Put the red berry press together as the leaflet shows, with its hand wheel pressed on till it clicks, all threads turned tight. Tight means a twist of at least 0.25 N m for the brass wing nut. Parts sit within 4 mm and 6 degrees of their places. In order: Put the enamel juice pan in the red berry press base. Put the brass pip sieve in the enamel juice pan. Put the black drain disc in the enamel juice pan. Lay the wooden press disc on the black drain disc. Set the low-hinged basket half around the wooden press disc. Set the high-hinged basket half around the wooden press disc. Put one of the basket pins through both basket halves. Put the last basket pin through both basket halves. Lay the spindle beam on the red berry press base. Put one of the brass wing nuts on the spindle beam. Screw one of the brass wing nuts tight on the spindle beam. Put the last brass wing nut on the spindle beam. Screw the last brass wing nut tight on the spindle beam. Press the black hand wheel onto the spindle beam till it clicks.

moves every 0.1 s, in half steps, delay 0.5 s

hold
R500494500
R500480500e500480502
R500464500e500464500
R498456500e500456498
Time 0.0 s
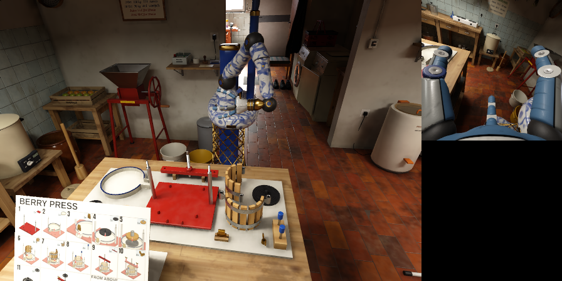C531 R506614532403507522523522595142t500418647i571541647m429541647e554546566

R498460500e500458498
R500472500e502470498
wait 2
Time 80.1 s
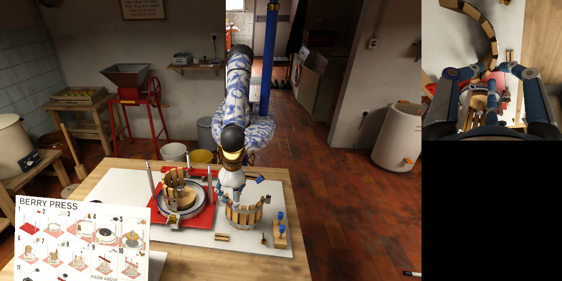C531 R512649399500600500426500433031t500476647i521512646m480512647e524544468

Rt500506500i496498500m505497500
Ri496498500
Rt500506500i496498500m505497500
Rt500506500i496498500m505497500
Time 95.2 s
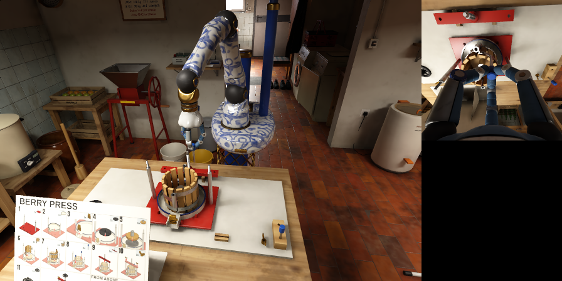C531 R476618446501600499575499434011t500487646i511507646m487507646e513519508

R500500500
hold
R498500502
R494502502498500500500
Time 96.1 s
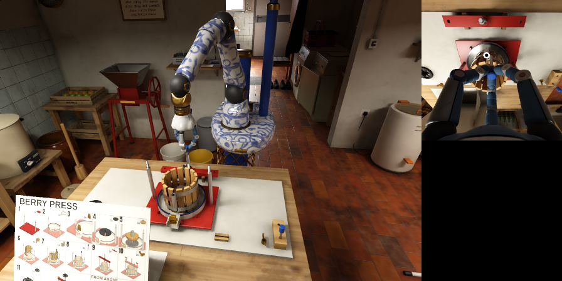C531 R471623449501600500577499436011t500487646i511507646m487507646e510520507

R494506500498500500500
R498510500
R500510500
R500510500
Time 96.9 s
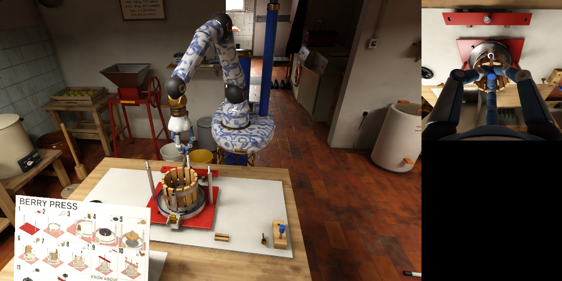C531 R467626450502600496577496436011t500487646i511507646m487507646e508521507

R502512498
R500510500
R502510500
R502510500
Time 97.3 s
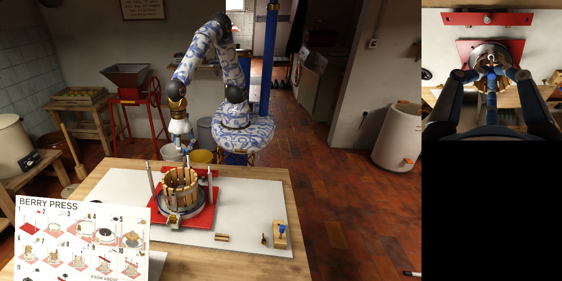C531 R467628450502600496577496436011t500487646i511506646m487508646e508521506

R500512498
R500512500
R500512500
R500510500
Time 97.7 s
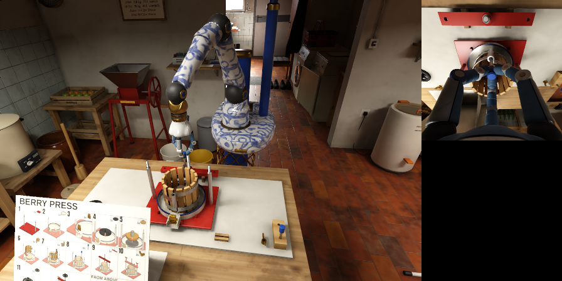C531 R468631450502600496577496436011t500487646i511506646m487508646e507522505

R500510500i476485482m524487484
R500512500
R500512500
R500510500
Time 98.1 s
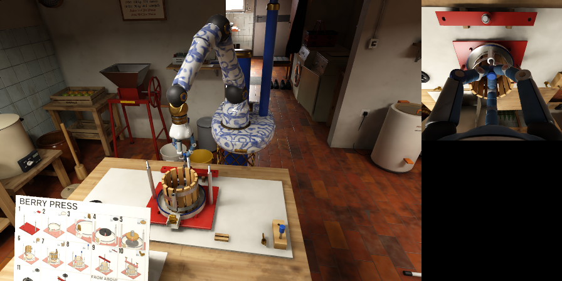C531 R468633450502600496577496436011t500487646i511506646m488508645e506522504

R500510500
R500512500
R500512500
R500512500
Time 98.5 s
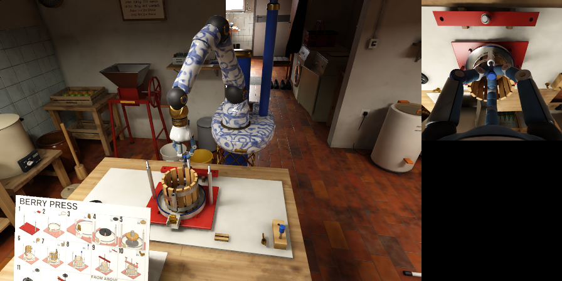C531 R468636450502600496577496436011t500487646i511506646m487508646e505523503

R500510500
R500510500
R500510500
R502512500
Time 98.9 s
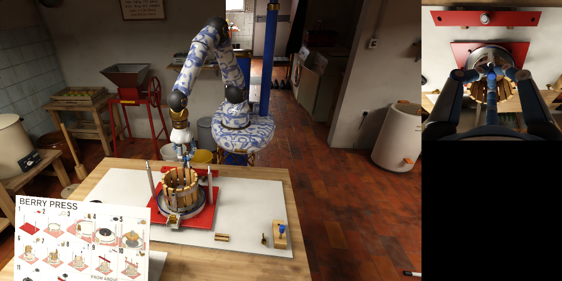C531 R468638450502600496577496436011t500487646i511506646m487508646e504524502

R502512500
R500500500
hold
hold
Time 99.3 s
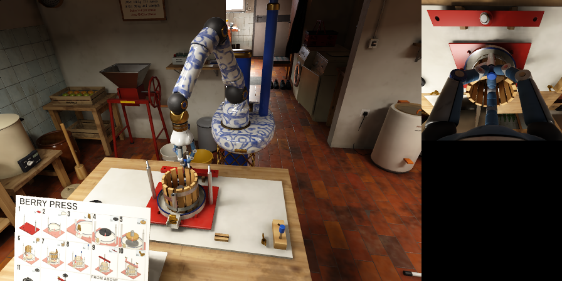C531 R468641450502600496577496436011t500487646i511506646m487508646e504524501

hold
R500500500
hold
Rt500513493i483490489m517491490
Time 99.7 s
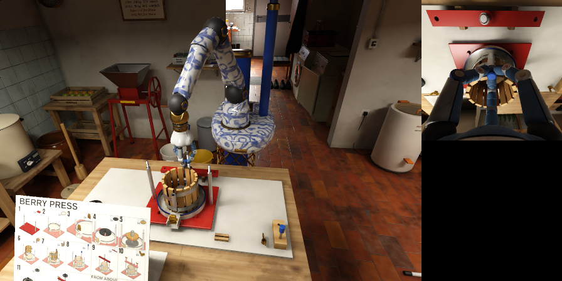C531 R468641450502600496577496436011t500487646i511506646m487508646e503525501

Rt500503499i496497498m504498498
Rt500499500i501500500m499500500
Rt500499500i501500500m499501500
Rt500498500i501501500m499501500
Rt500498500i502501500m499501500
Rt500497499i503502499m497501499
hold
Rt500498500i503502500m499501500
Rt500498501m499501501
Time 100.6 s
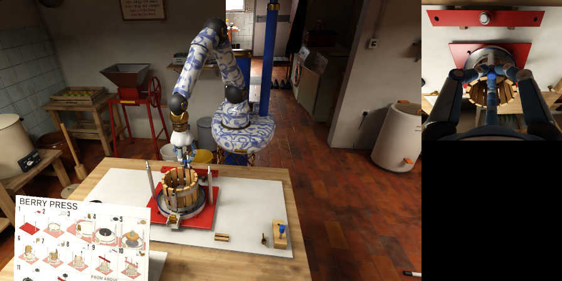C531 R468641450502600496577496436015t500485646i513507646m485509646e503525501

Rt500498501
hold
hold
R504472496500502500500t500497500i503502500m498501500
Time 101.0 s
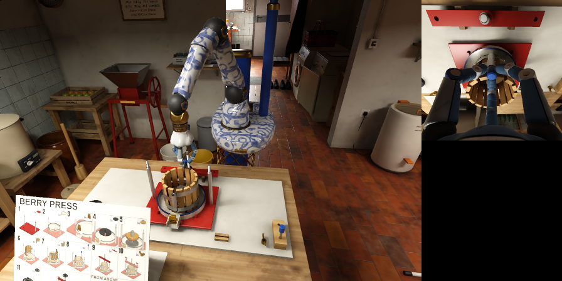C531 R468641450502600496577496436021t500482646i516509646m483510645e503525501

R512444490500506500500i503502501
R532430472500516500500
R550434450502526498500
R564444434502532498500
R572454430502536498500
R576464428502540498500
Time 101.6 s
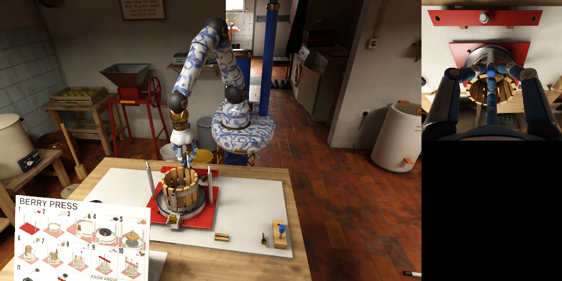C531 R468638449502600496576496435026t500479646i518511646m482511646e504524501

R578474426502542498500
R580486426500544498500
R584496428500546498500
R584508430500548498500
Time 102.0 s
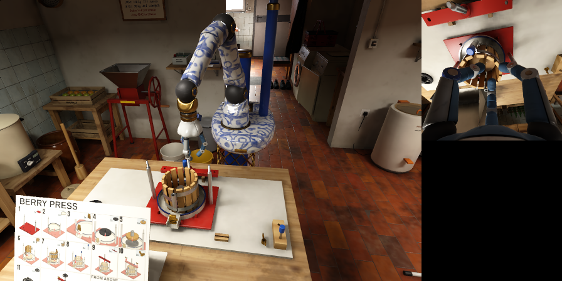C531 R479625438501600497562497422029t500477646i520512647m481511646e511521503

R584518430500548500500
R584526432500548500500
R584530434500548498500
R582534434500548498500
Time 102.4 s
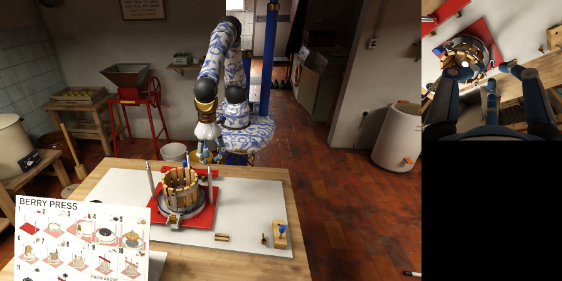C531 R496620423501600498535498406029t500477646i520512647m480511646e516523496

R582536434500548498500
R582538436500546500500
R582540436500544500500
R580542438500542500500
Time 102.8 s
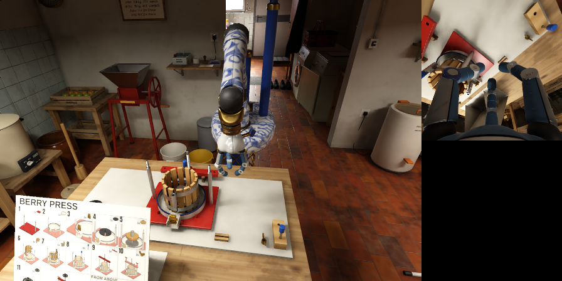C531 R514624408500600499501499400029t500477646i520512647m480511646e522529485

R576546438498540500500
R570552442498538500500
R560558452498532498500
R540558468498522498500
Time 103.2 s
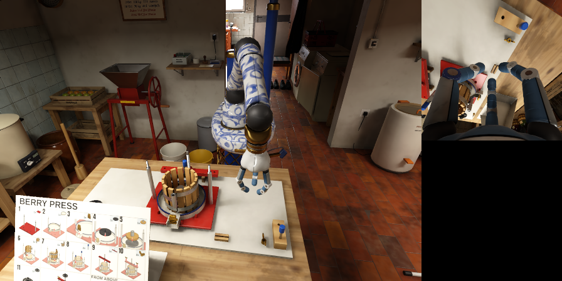C531 R531632395500600500467500406029t500477646i520512647m480511646e531539472

R520552484498512500500
R504532494
hold
hold
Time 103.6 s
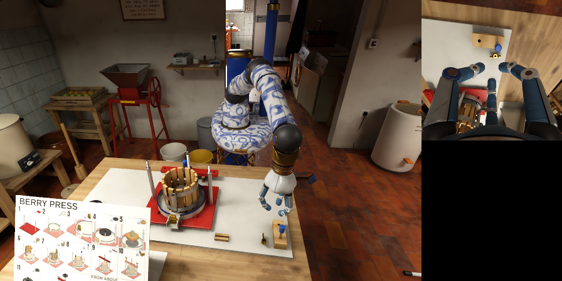C531 R547642382499600501442500419029t500477646i520512647m480511646e540555461

hold
R500520500
R500540502
R500544502
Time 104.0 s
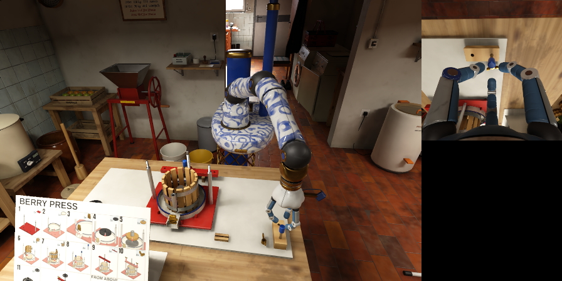C531 R551651379500600500436500423029t500477646i520512647m480511646e544564456

R500534502
R500518500
hold
hold
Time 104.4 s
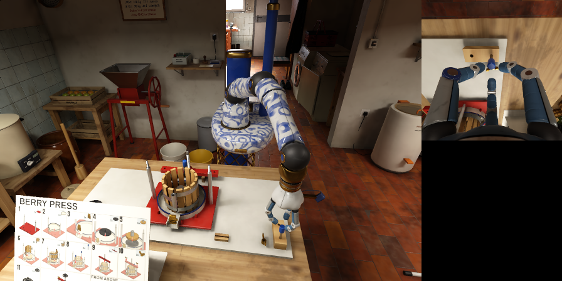C531 R551653379500600500436500423029t500477646i520512647m480511646e543565456

hold
Rt500505500i495497500m504498500
hold
Rt500505500i495497500m504498500
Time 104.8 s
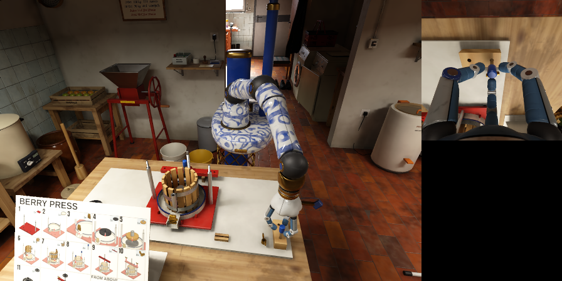C531 R551659379500600500436500423029t500477646i520512647m480511646e544568455

Rt500505500i495497499m504497500
Rt500505500i495497500m504497500
Rt500505500i495497500m504497500
Rt500501499i499499499m501499499
Rt500508496i489494493m511494494
Rt500516491i480488486m520488487
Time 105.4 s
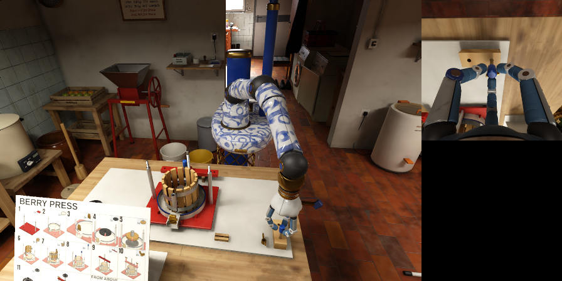C531 R551659379500600500436500423021t500482646i516509647m484510646e544568455

Rt500521488i475485481m526485482
hold
hold
R500468500i476487483
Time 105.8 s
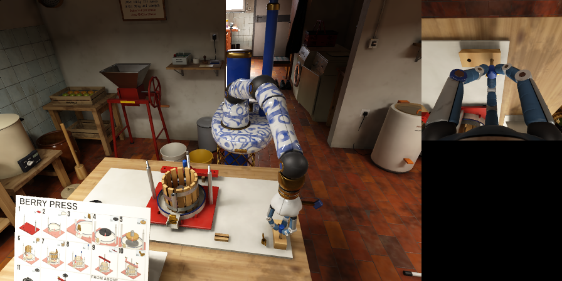C531 R551659379500600500436500423015t500485647i513508648m486508647e544568455

R496436502500502500500
R474418510500512500500
R446420516500526500500
R420432524500538500500
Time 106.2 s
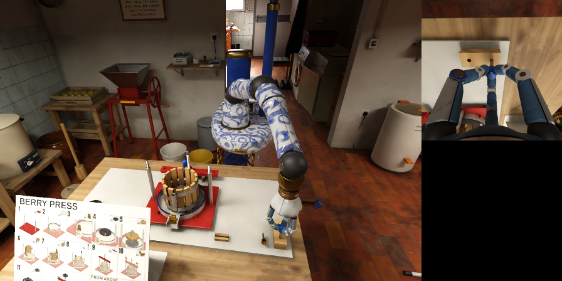C531 R551659379500600500436500423011t500486646i511506646m487507646e544568455

R406446530502546500500
R398456532502550500500
R396460532502554500500
R394464534500556500500
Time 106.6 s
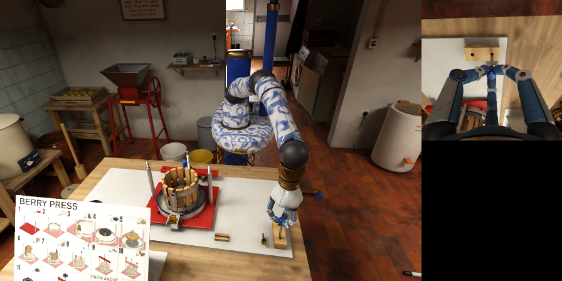C531 R549649380500600499433499425011t500486646i511506646m487507646e543562457

R394464534500558500500
R394464534502558500500
R394466532502558500500
R394466532500558502500
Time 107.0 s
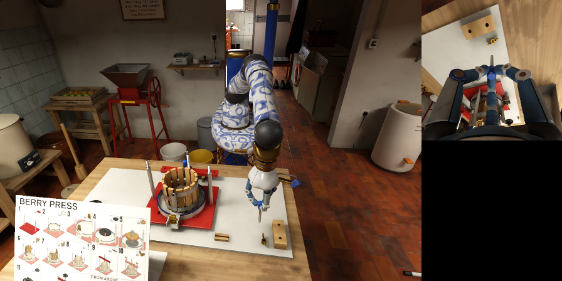C531 R531637385500600500413500450011t500486646i511506646m487507646e536550463

R394466534500558502500
R394468534500556500500
R394472532500554500500
R396478532502550500500
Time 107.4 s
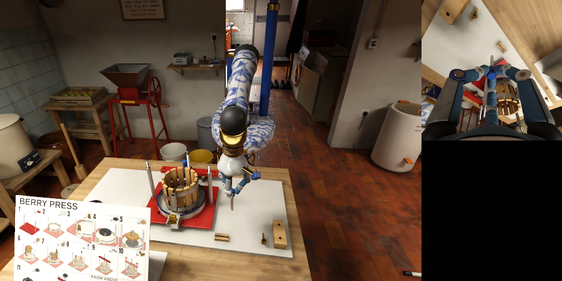C531 R508629393501600500401500490011t500486646i511506646m487507646e528543468

R404488532502546500500
R428508522500534502500
R454528514500522502500
R480524506
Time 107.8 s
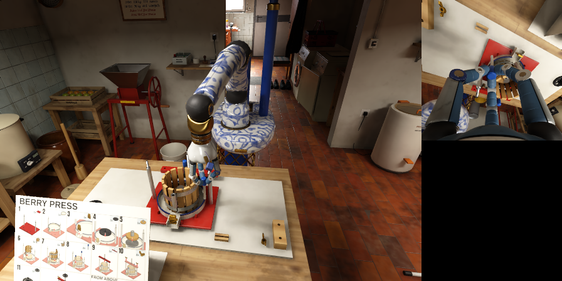C531 R486622399500600499405500532011t500486646i511506646m487507646e521541471

hold
R500500500500500500500
Ri476488484m524485482
hold
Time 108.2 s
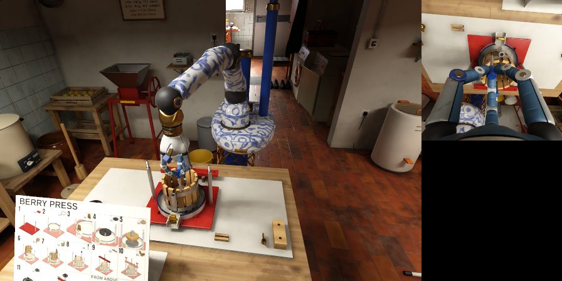C531 R467620406500600500420500560011t500486646i511506646m487508646e513543471

hold
R498500502
R492502502502500500500
R488504502
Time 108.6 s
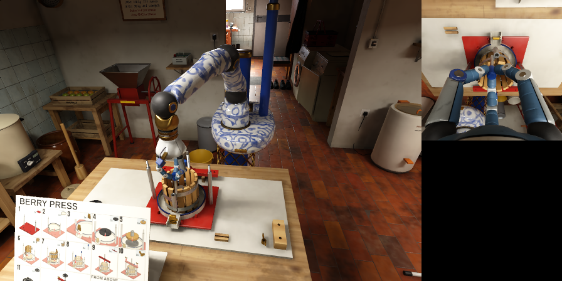C531 R464623406500600500423500564011t500486646i511506646m487508646e512544470

R488504502502500498500
R490502502
R488502502502500498500
R492506500
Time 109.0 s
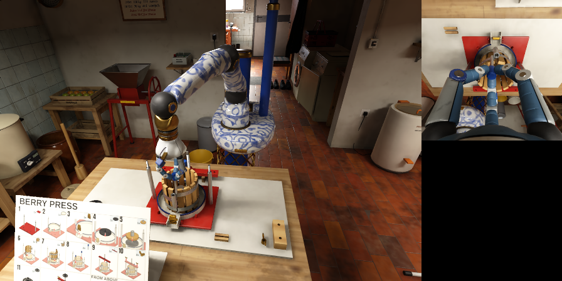C531 R464623406500600500423500564011t500487646i511507646m487507646e512544470

R496510500
R500510500
R500510500
R500512500
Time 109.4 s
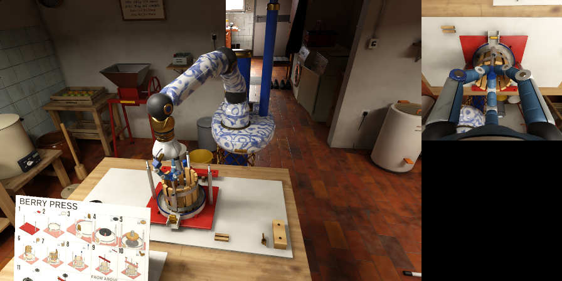C531 R461624407501600501423500564011t500486646i511507646m487507646e510546469

R500512502
R500510502
R500510500
R502512500
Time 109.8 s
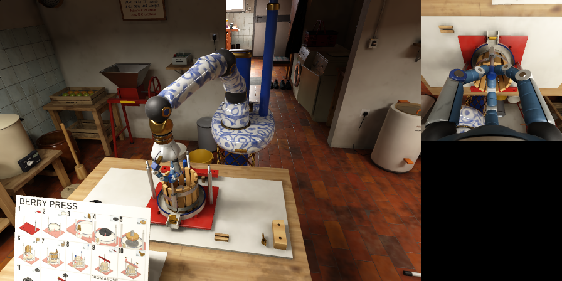C531 R460626407502600502423500564011t500487646i511507646m487507646e509547468

R502512500
R502510500
R500510500
R500512500
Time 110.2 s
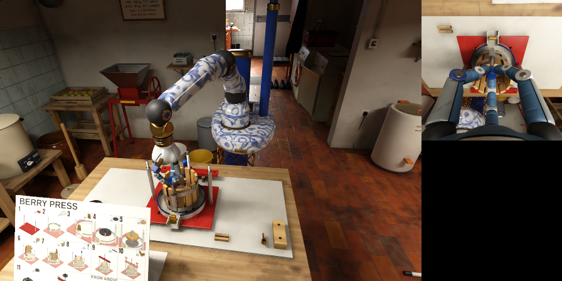C531 R460628407502600502423500564011t500487646i511507646m487507646e509548468

R500512500
R500510500
R500510500
R500510502
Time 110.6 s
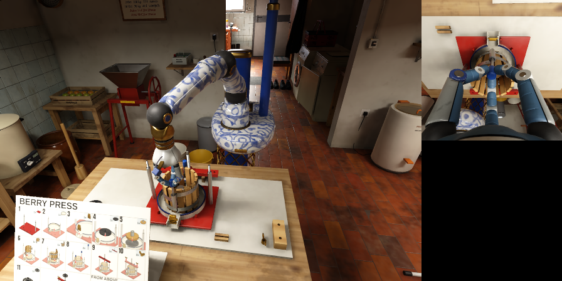C531 R461631407501600502423500564011t500486646i511507646m487507646e509548467

R500512500
R500512500
R500512500
R500510502
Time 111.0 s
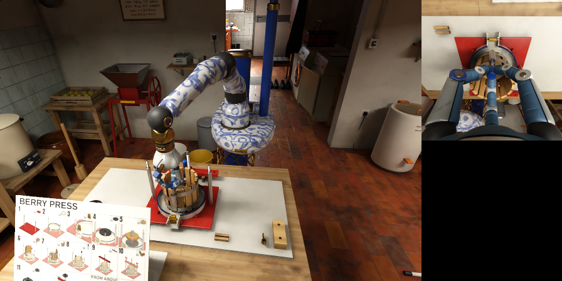C531 R460633407501600502423500564011t500487646i511507646m487507646e509549467

R500510502
R500512500
R500512500
R500512500
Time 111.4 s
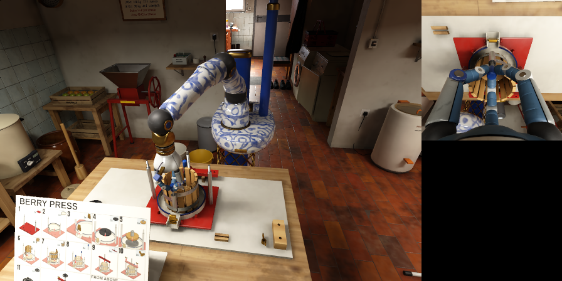C531 R460636407501600502423500564011t500487646i511507646m487507646e508550466

R500510500
R500510500
R502510500
R502510500
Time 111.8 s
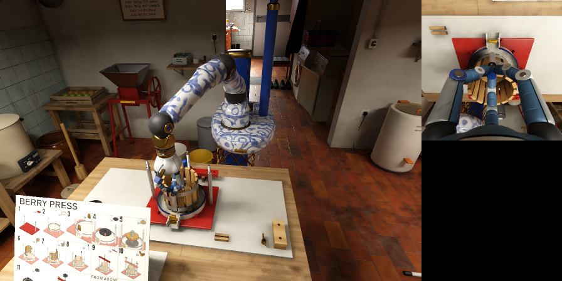C531 R460639407502600502423500564011t500487646i511507646m487507646e508551466

R500512502
R500498500
R500498500
hold
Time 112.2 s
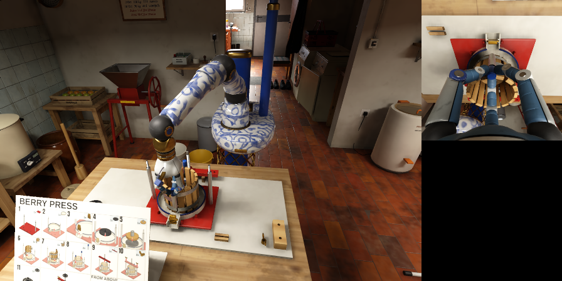C531 R460641407501600502423500564011t500487646i511507646m487507646e508552465

hold
hold
hold
Rt500511494i486493492m515491491
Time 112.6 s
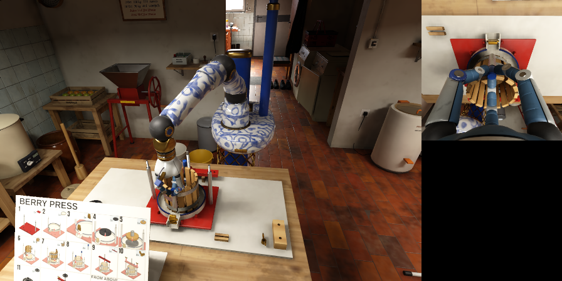C531 R460641407501600502423500564011t500487646i511507646m487507646e508552465

Rt500501500i498499500m502499500
Rt500499500i501500500m499500500
Rt500499500i501501500m499501500
Rt500498499i501501499m499501499
Rt500498499i502501499m498501499
Rt500497500i502501500
Rt500498500i502501500
Ri502501501m499500501
Rt500498501i502501501m499501501
Ri502501501
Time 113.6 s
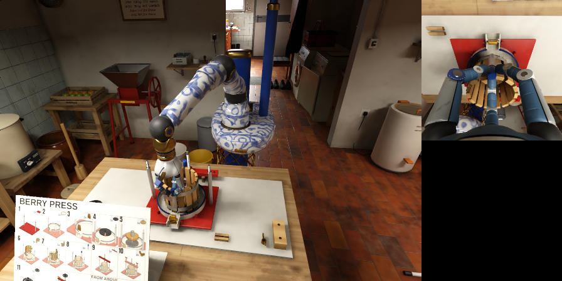C531 R460641407501600502423500564017t500484646i514508646m485509646e508552465

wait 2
R502474504t500498500i502501500m498501500
R502450514
R506446542i502501500
R508458572
R510472592
R512484600500500502500
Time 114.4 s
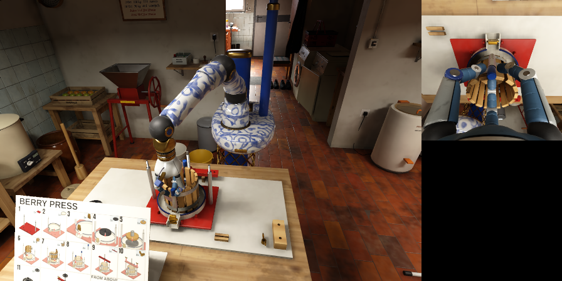C531 R460641407501600502423500564023t500480647i517510647m483510646e508552465

R514494604
R514496604
R514498604
R512498602500500500500
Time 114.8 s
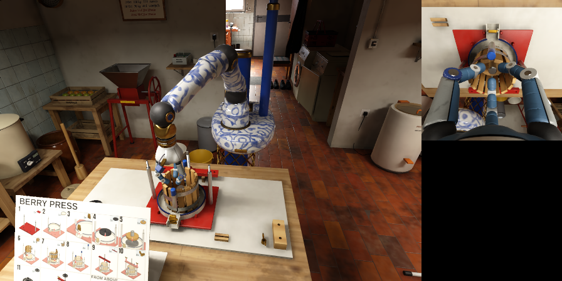C531 R461632415501600502423500564027t500478647i519511647m481511646e511542472

R514500602
R514504602
R514510596
R512516586
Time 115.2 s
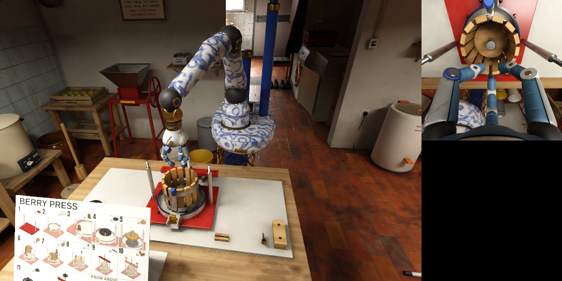C531 R464629436500600501423500564028t500478647i519511647m481511646e516529486

R508528558
R504536530
R500526510
hold
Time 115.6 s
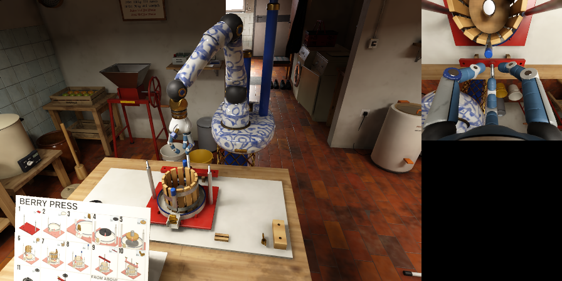C531 R467630458500600500423500564028t500478647i519511647m481511646e518521501

R500500500
hold
hold
hold
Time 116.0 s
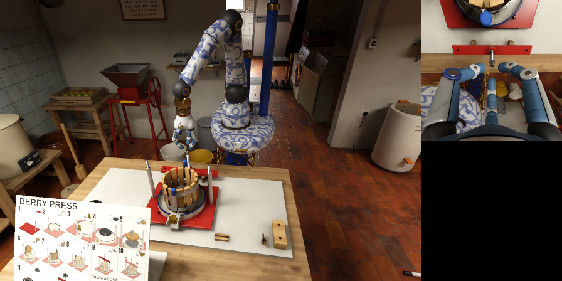C531 R469635471500600500423500564028t500478647i519511647m481511646e518519507

R500526498
R500552498498502502500
R500556498
R502544502500500500500
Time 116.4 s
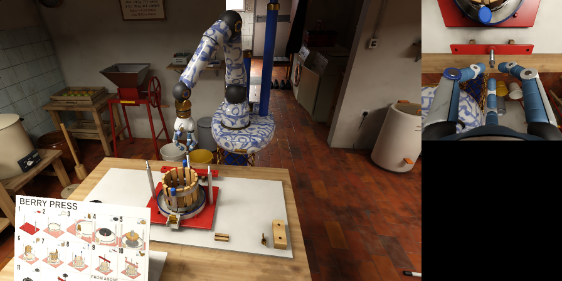C531 R469636471500600501423500564028t500478647i519511647m481511646e518519506

R502524502
R500508500
hold
hold
